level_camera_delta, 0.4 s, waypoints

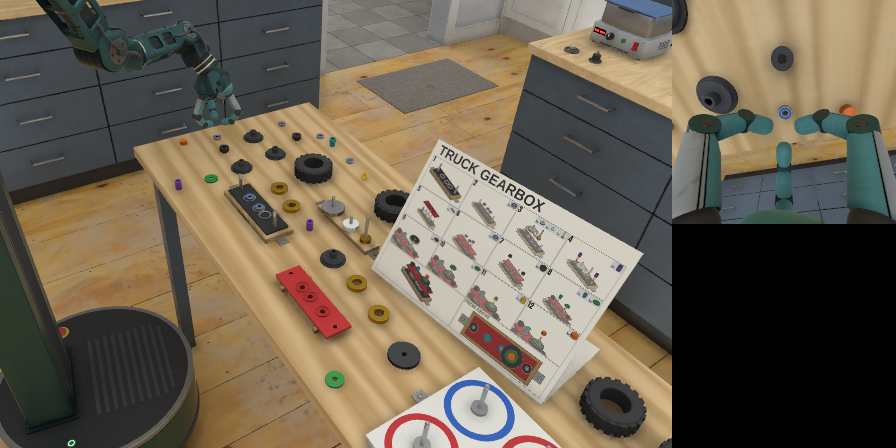R -282 792 1396, 0 100 -1, -99 0 16, 28, tips 0 -22 137, 19 11 137, -19 11 136. Base. Camera 836, 3 63 78, 100 -5 0

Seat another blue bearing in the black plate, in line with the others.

R499549498501500500499t500500500i500500500m500500500
